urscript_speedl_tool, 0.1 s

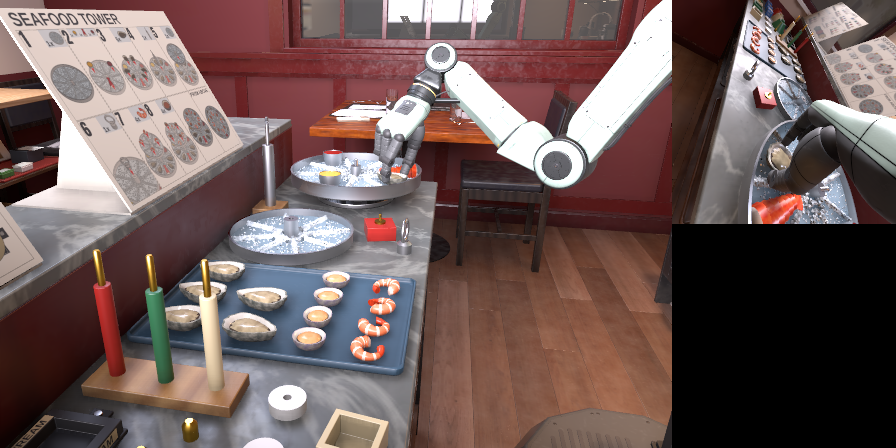R 132 322 1148, -14 98 10, -66 -2 -75, 30, tips 20 22 149, 19 90 150, 8 52 78, -13 50 70. Base. Camera 404, 0 36 93, 100 0 0

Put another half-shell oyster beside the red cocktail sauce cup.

speedl(in_tool([0.000, 0.000, 0.000, 0.00, 0.00, 0.00]), a=5)
rq_move(183)
set_thumb([0.000, 0.000, 0.000])
set_index([0.000, 0.000, 0.000])
set_middle([0.000, 0.000, 0.000])
set_ring([0.000, 0.000, 0.000])
set_base([0.000, 0.000, 0.00])
